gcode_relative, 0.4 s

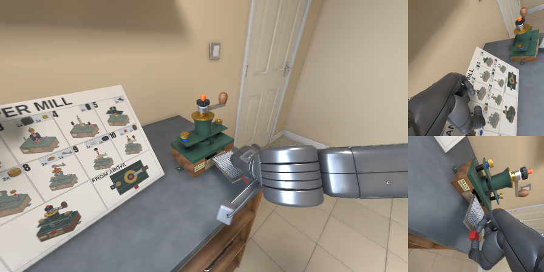R 509 -124 56, 32 -38 -87, 87 47 12, 6, tips 17 32 107, 18 61 109, 6 45 63, -10 43 56, -22 42 51. L 397 317 304, 0 0 -100, -100 0 0, 14, tips 17 -27 106, 17 -68 108, 6 -44 74, -10 -40 66, -21 -39 59. Base. Head 0 17. Camera 217 1 364, 85 0 -52, 0 -100 0

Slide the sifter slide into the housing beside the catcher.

T1 G91 G1 X6.1 Y4.5 Z-0.9 A0.2 B0.0 C-0.3 S0.0
T2 G91 G1 X0.0 Y0.0 Z0.0 A0.0 B0.0 C0.0 S14.7
